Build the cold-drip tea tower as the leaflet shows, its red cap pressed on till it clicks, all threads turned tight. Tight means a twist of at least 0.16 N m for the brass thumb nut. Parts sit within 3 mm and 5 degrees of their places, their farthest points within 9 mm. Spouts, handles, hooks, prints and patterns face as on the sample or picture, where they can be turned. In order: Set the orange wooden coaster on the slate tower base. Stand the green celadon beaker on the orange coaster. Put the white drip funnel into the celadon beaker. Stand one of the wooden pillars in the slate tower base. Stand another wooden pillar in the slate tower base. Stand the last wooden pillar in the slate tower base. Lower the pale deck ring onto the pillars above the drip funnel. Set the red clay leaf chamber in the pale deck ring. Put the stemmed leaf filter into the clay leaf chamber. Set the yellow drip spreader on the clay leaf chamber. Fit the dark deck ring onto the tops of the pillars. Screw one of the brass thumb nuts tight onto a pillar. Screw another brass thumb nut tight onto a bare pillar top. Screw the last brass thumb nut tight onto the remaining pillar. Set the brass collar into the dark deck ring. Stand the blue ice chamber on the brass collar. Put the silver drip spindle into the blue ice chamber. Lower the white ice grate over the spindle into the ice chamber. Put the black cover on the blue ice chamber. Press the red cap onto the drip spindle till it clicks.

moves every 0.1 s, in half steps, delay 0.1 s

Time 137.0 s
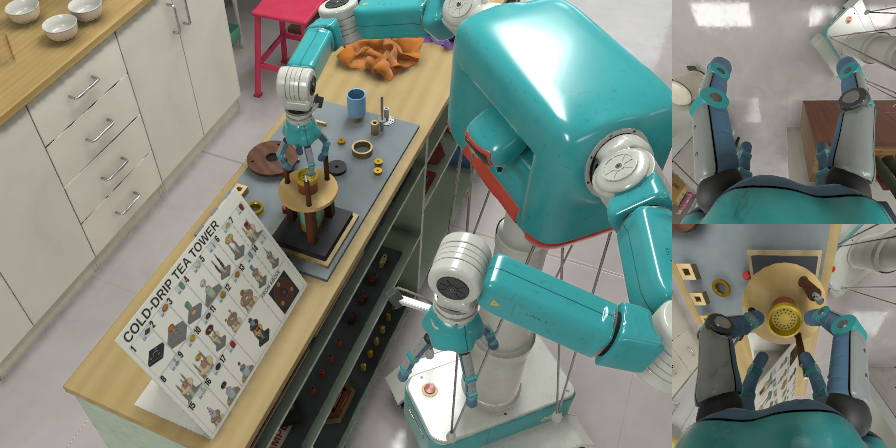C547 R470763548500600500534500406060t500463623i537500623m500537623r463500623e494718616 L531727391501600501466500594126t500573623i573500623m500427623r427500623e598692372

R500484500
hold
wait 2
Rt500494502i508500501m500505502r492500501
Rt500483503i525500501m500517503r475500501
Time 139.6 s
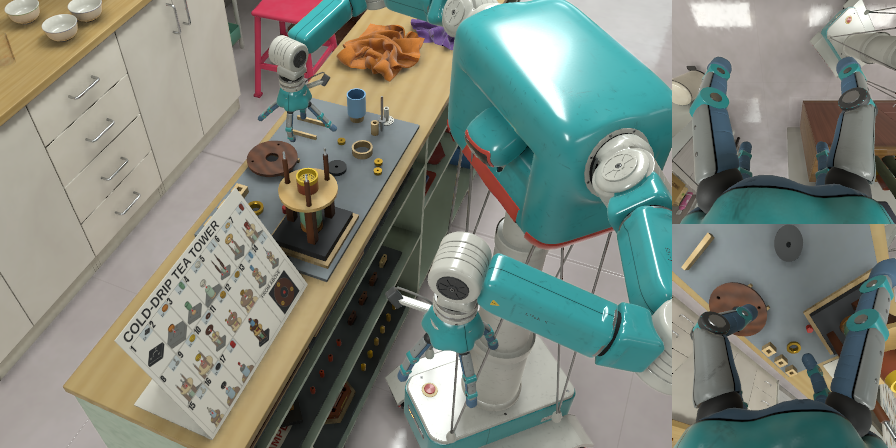C547 R462779596500600500470500405071t500456623i594500610m500541624r404500608e515711643 L531727391501600501466500594126t500573623i573500623m500427623r427500623e598692372

R454550587500538500500t500503500m500499500r500500499
R460562577499534502500i503500497m500501500r500500499
R466574564501528503500r499500499
R478588547502520501500
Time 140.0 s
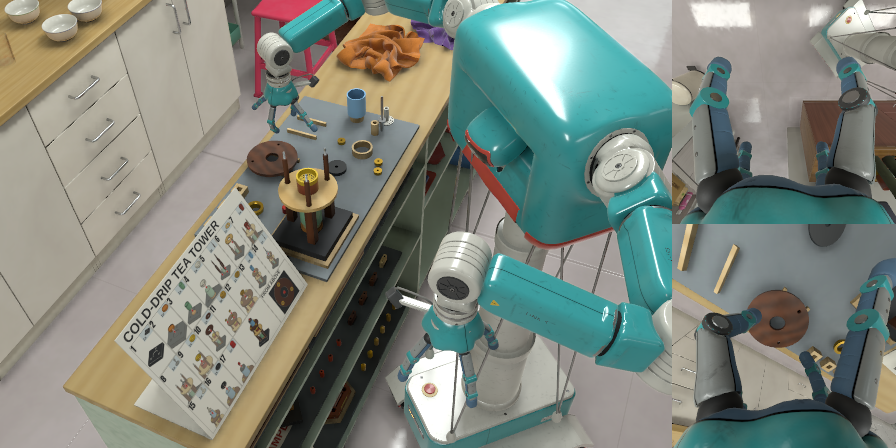C547 R452790614499600499445499417063t500461623i594500610m500537623r405500609e516716643 L531727391501600501466500594126t500573623i573500623m500427623r427500623e598692372

R484594532500514500500r500500501
R493582517i502500498r501500501
R498558506501502503500
R500528500
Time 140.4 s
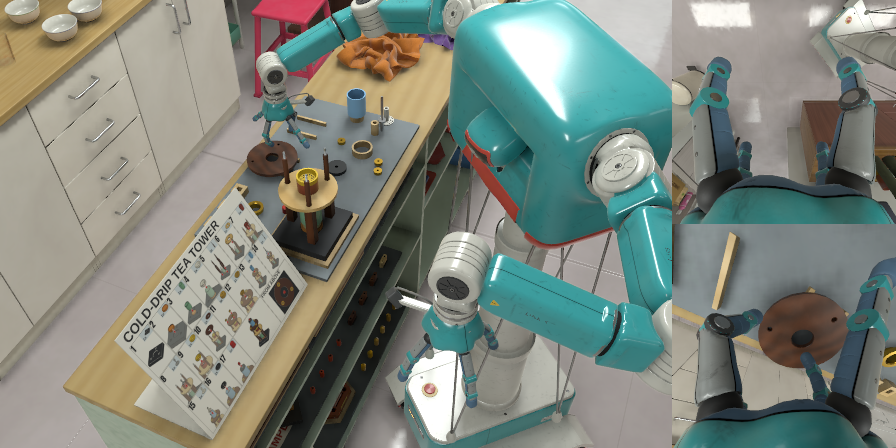C547 R448809622499600499436499423064t500462623i594500610m500539623r403500608e514728636 L531727391501600501466500594126t500573623i573500623m500427623r427500623e598692372

R502508501
hold
hold
hold
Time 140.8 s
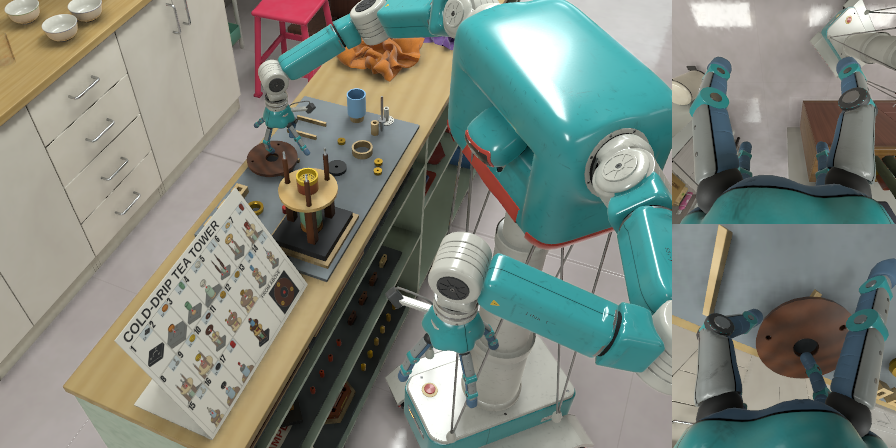C547 R448813622498600500436499423064t500462623i594500611m500539623r404500609e514730635 L531727391501600501466500594126t500573623i573500623m500427623r427500623e598692372

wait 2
R502508501
R502520501501502498500
R503526499
R501522498
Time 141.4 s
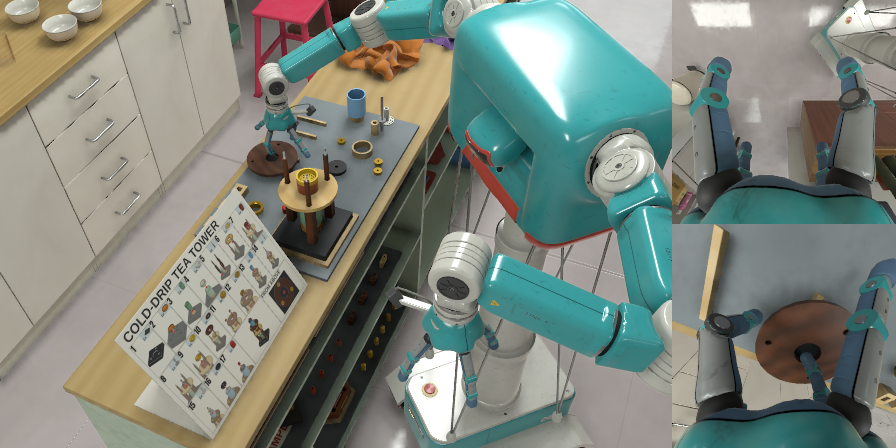C547 R448816622499600500435500424064t500462623i594500611m500539623r404500609e513732634 L531727391501600501466500594126t500573623i573500623m500427623r427500623e598692372

R502512501
hold
hold
hold
Rt500505500m500495500
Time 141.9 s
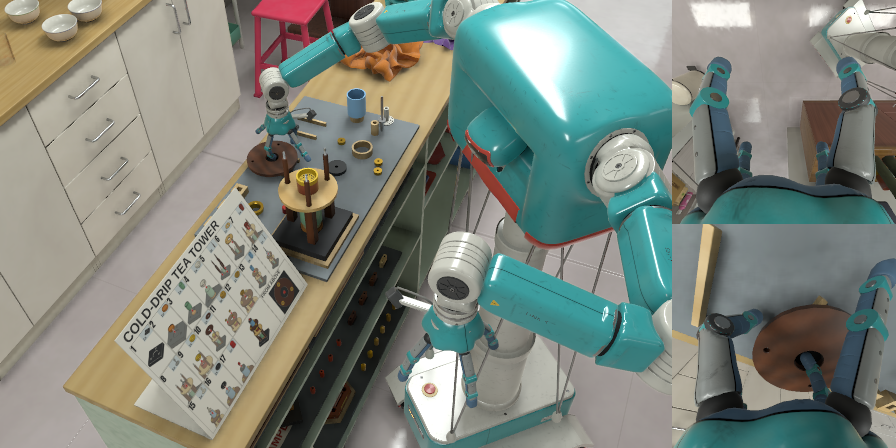C547 R448819622499600500435500424064t500462623i594500611m500539623r404500609e513734632 L531727391501600501466500594126t500573623i573500623m500427623r427500623e598692372

hold
Rt500505500m500495500
Rt500506500m500495500
R500498500t500506500m500495500
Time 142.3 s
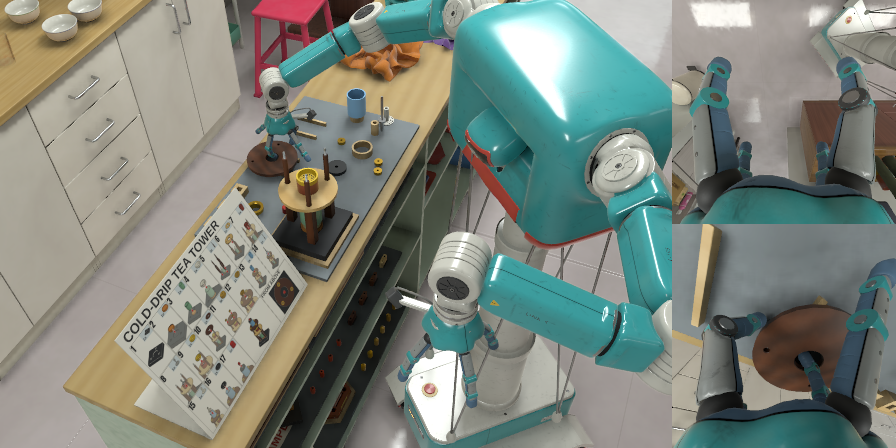C547 R448819622499600500435500424054t500467623i594500611m500534623r404500609e513734632 L531727391501600501466500594126t500573623i573500623m500427623r427500623e598692372

Rt500506500m500495500
Rt500506498i502500498m500490497
Rt500519492i499500500m500472488r504500503
Rt500530483i497500502m500458474r505500504
Rt500533480i496500503m500455469r505500504
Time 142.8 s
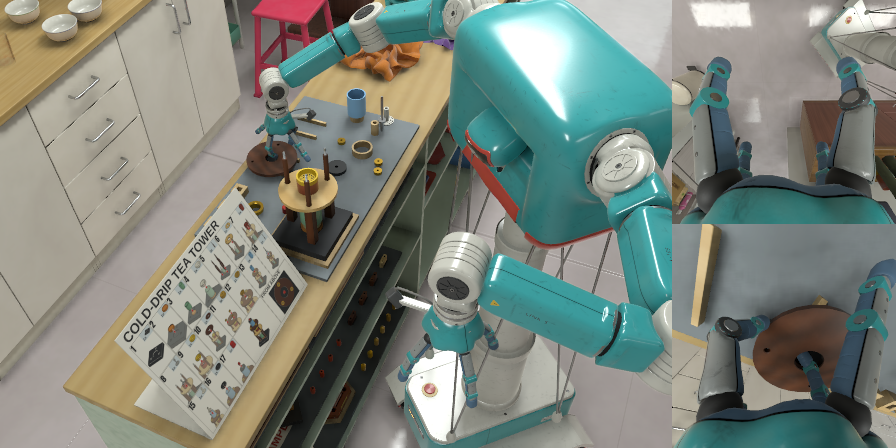C547 R448819622499600500435500424047t500471623i592500612m500531623r406500610e513734632 L531727391501600501466500594126t500573623i573500623m500427623r427500623e598692372

R502486501t500533480i496500503m500455469r505500504
R502466501t500532481i497500502r505500504
R501438503m500454469r506500504e503462528
R501412503r506500504e504442537
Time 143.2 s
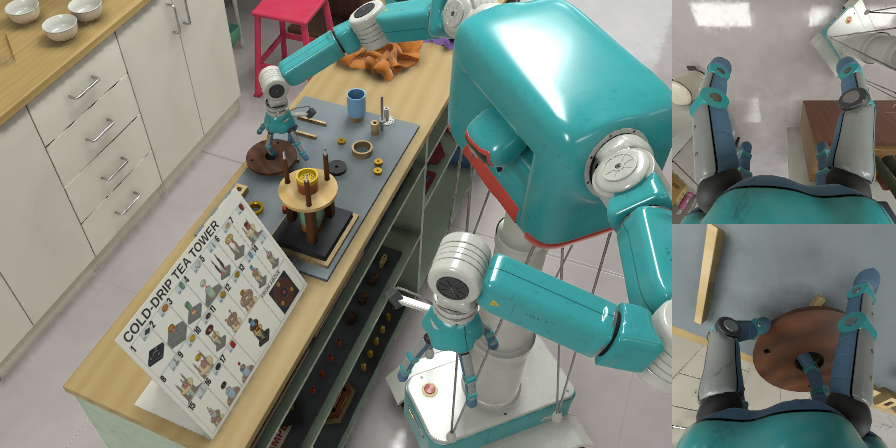C547 R448815622499600500435500424045t500473622i584500618m500531623r411500615e513730635 L531727391501600501466500594126t500573623i573500623m500427623r427500623e598692372

R502398501i501500499r506500504
R503392499r506500503
R504394495498502499500r506500503
R507394488498504499500r506500503
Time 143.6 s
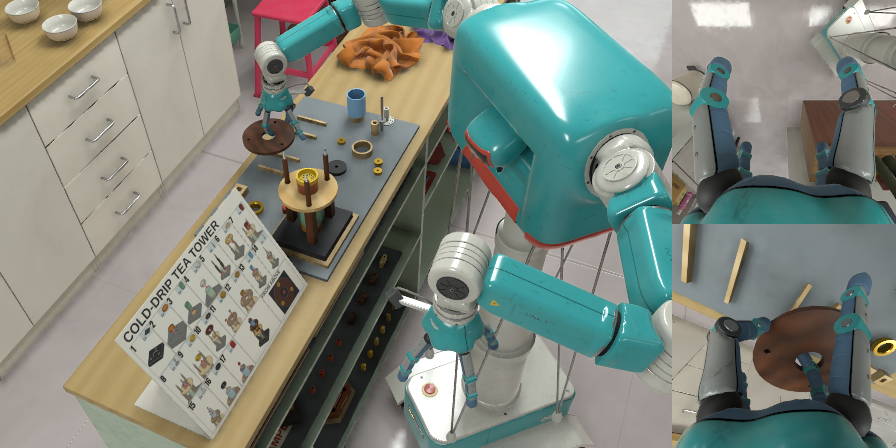C547 R448796622499600500435500424045t500473622i581500620m500531623r417500618e515720641 L531727391501600501466500594126t500573623i573500623m500427623r427500623e598692372

R514400473500508500500r505500503
R520406459500512500500
R526418444500516500500
R533430429498520499500
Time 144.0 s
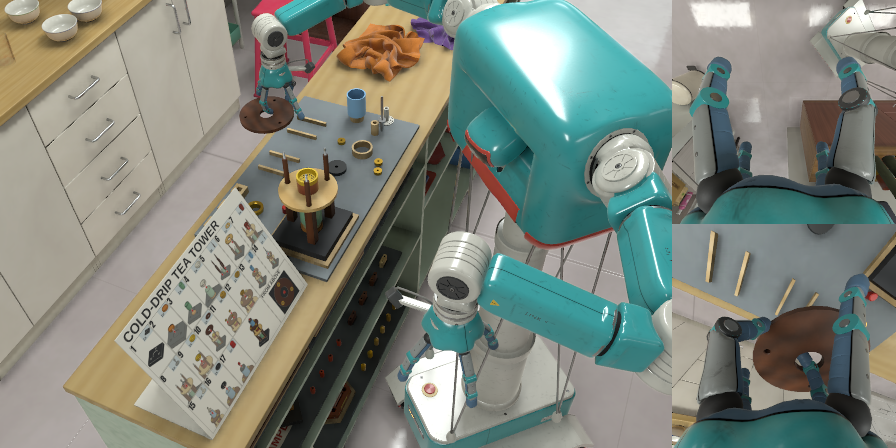C547 R451776617499600500431500428045t500473622i581500620m500531623r423500622e517708645 L531727391501600501466500594126t500573623i573500623m500427623r427500623e598692372

R537442420498522499500
R539454414501524498500
R539460410500526500500
R541462409500526500500
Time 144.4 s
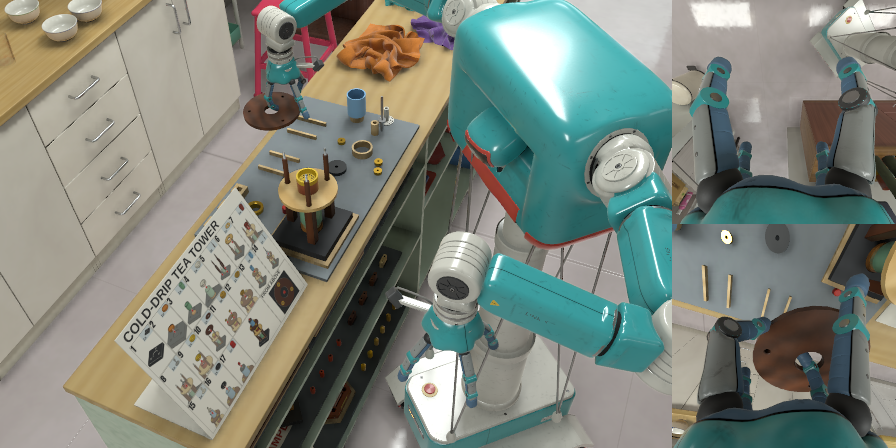C547 R459763600500600500421500439045t500473622i581500620m500531623r425500622e515704645 L531727391501600501466500594126t500573623i573500623m500427623r427500623e598692372

R541460409498524499500
R541460409498524499500
R541462411500526500500
R541462411500526500500
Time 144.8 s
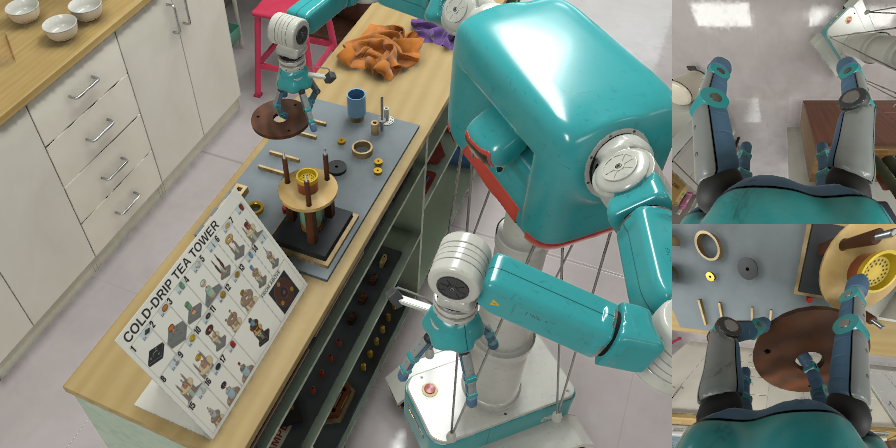C547 R467755581500600500411500455045t500473622i581500620m500531623r425500622e509707639 L531727391501600501466500594126t500573623i573500623m500427623r427500623e598692372

R541462409500526500500
R543464410498526499500e453494443
R541482415498524499500e457490442
R538512423500522500500e465510446
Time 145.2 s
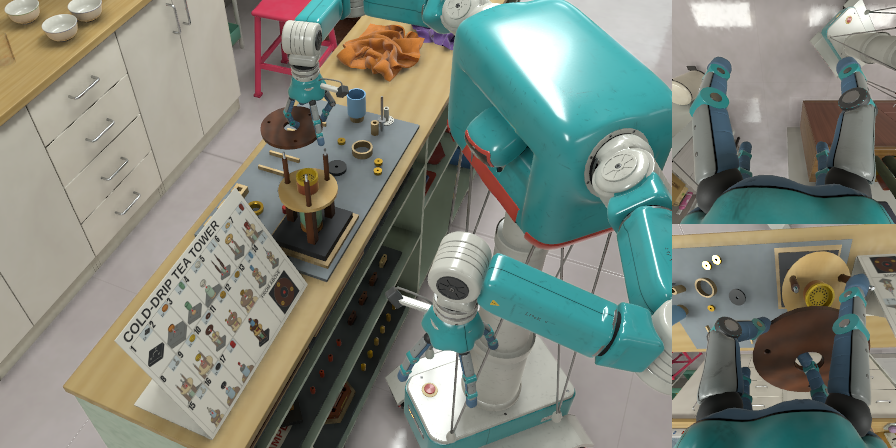C547 R476748561500600500404500473045t500473622i581500620m500531623r425500622e500708628 L531727391501600501466500594126t500573623i573500623m500427623r427500623e598692372

R528538445500516500500
R516548472
R505536493
R504516502
